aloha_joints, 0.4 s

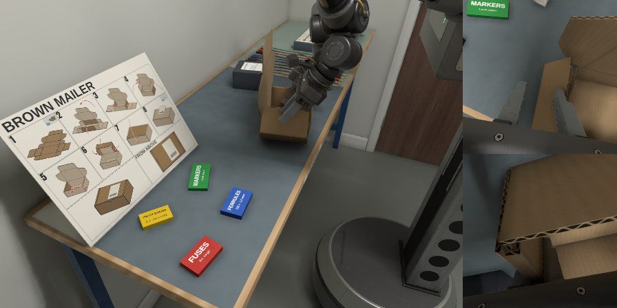R joints 90 0 -125 107 -63 -40 11, 504 -49 33, 51 4 -86, -9 100 -1, 9. L joints 106 16 -132 139 -74 -44 39, 457 225 131, 54 7 -84, 11 -99 -1, 37. Torso joints 813. Base. Camera 339 984 566, 27 -75 -60, -94 -33 -1
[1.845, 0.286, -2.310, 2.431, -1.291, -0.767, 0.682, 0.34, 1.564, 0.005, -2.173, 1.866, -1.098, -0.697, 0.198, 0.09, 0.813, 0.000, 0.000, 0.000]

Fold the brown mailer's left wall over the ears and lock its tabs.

[1.827, 0.129, -2.251, 2.287, -1.280, -0.667, 0.702, 0.74, 1.542, -0.008, -2.196, 1.849, -1.095, -0.754, 0.208, 0.06, 0.813, 0.000, 0.000, 0.000]
